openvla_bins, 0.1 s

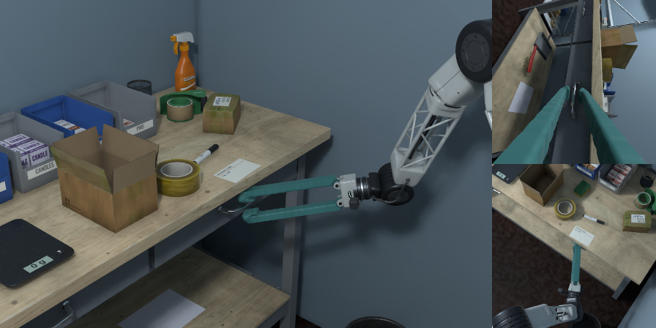R 9 117 1819, -96 16 22, -22 -93 -29, 31. Camera 999, 1 -89 -46

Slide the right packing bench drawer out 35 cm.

127 128 129 128 128 128 33
